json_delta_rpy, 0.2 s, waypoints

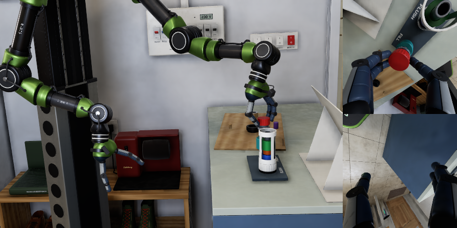R 296 -146 878, 47 28 -83, 42 76 50, 126, tips 0 -75 146, 12 74 147, -12 74 147. L 688 176 1045, 11 20 -97, -47 -85 -23, 36, tips 0 28 145, 12 -26 146, -12 -25 146. Base. Camera 1343 -1286 1500, -57 78 -26, 82 57 -5

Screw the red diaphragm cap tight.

{"right": {"position": {"x": 0.4, "y": -0.2, "z": -0.2}, "rotation": {"roll": 0.3, "pitch": 0.1, "yaw": -0.2}, "thumb": {"thumb_x": 0.0, "thumb_y": 0.1, "thumb_z": 0.0}, "index": {"index_x": 0.0, "index_y": -0.1, "index_z": 0.0}, "middle": {"middle_x": 0.0, "middle_y": -0.1, "middle_z": 0.0}}, "left": {"position": {"x": -0.2, "y": 0.4, "z": 0.5}, "rotation": {"roll": -0.2, "pitch": 0.2, "yaw": -59.6}, "grip": 0.17, "thumb": {"thumb_x": 0.0, "thumb_y": -12.6, "thumb_z": -2.8}, "index": {"index_x": 0.0, "index_y": 9.1, "index_z": -2.5}, "middle": {"middle_x": 0.0, "middle_y": 9.8, "middle_z": -1.9}}, "base": {"forward": -0.3, "left": -0.2, "turn_left": 0.0}}
